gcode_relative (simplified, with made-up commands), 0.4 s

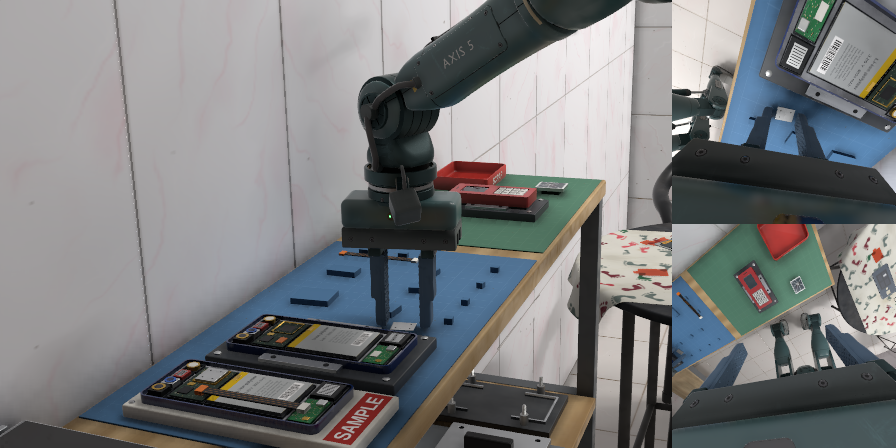R 416 30 282, 0 0 -100, 0 -100 0, 110. L 317 514 17, 0 0 -100, 89 46 0, 33. Camera -260 1240 382, 65 -71 -28, -75 -66 -4

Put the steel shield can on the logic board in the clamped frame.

T2 G91 G1 X0.8 Y-0.1 Z-3.7
